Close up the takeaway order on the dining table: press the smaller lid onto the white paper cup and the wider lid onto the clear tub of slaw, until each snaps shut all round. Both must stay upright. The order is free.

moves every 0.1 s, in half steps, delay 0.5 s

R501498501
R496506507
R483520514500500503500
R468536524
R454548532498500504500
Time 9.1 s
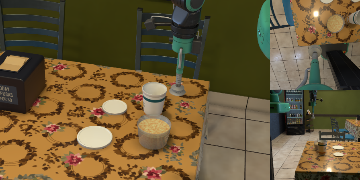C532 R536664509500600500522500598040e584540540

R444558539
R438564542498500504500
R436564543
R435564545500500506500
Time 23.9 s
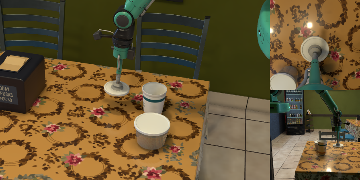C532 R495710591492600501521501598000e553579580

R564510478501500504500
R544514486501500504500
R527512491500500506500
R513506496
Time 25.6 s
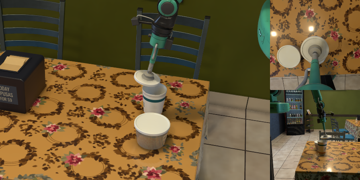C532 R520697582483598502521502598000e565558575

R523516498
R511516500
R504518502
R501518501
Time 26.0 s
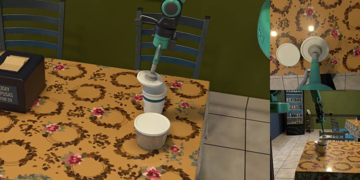C532 R525698581483598502521502598000e566557575

R499518501
R499516501
R494510503
R490504504
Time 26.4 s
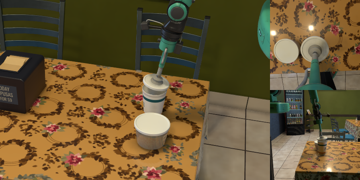C532 R528701580483598502521502598000e566559575

R490504504499500490500
R491508503498500480500
R493510504498500477500
R497512503496500479500
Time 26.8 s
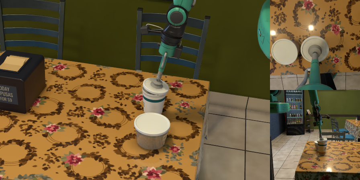C532 R528704580483598502521502598000e564562575

R499518501498500486500
R500522503
R501520501
hold
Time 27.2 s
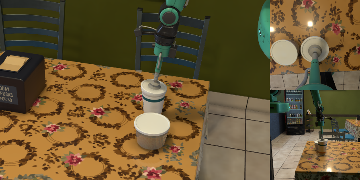C532 R526706580494600501521500598000e561565575

hold
R501516501500500500530
R501512501
R503508503
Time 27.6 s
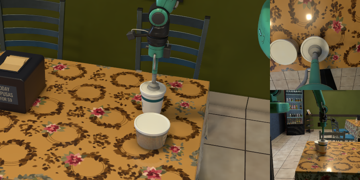C532 R526707581500600500521500598000e559567576

R503504503
R501496501
R501488501
R504470502
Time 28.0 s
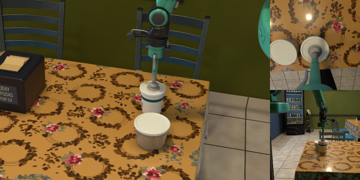C532 R526707581500600500521500598000e559568576

R507454502
R511440500
R520434498
R531434498
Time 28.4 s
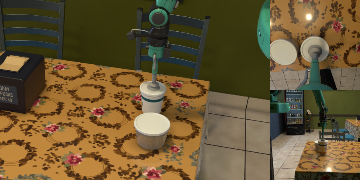C532 R525706581500600500521500598040e560566576

R538440497
R538456497
R531472498
R518486499
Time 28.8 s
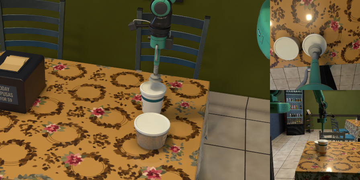C532 R528695580500600500521500598040e565556575

hold
hold
R501500501
hold
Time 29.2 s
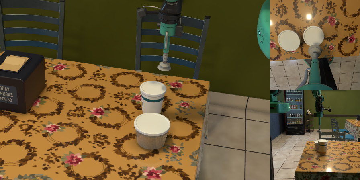C532 R535685579500600500521500598040e573547574

hold
R504498502
R506498500
hold
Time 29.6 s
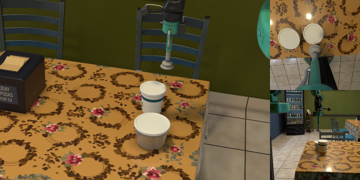C532 R536685579500600500521500598040e574547574

hold
hold
hold
hold
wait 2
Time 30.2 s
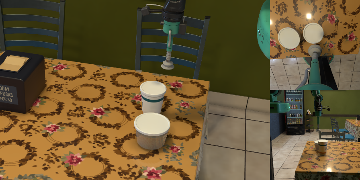C532 R536685579500600500521500598040e574546574

hold
hold
hold
hold
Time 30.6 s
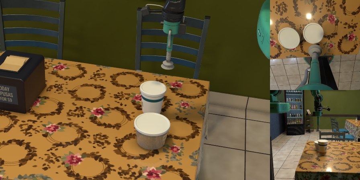C532 R536685579500600500521500598040e574546574

hold
hold
hold
hold
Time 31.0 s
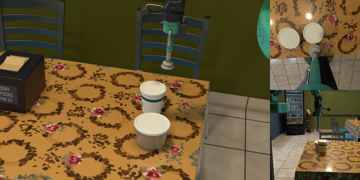C532 R536685579500600500521500598040e574546574

done
